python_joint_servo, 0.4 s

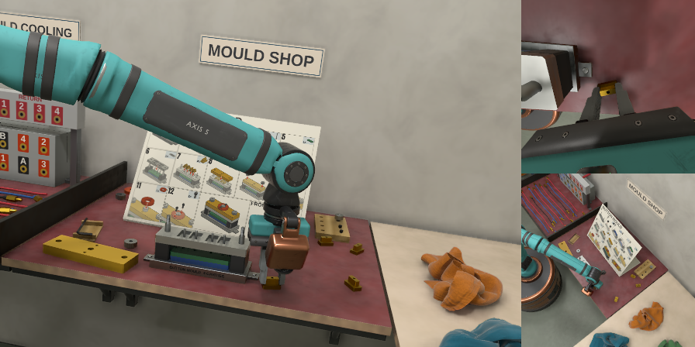R joints 42 14 98 0 69 101, 590 -479 24, 0 0 -100, 60 -80 0, 26. Base. Camera -195 -816 444, 87 43 -24, 47 -88 11
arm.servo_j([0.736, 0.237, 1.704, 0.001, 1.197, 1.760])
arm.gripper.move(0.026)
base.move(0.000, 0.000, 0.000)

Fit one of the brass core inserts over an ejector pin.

arm.servo_j([0.730, 0.157, 1.671, 0.001, 1.313, 1.539])
arm.gripper.move(0.000)
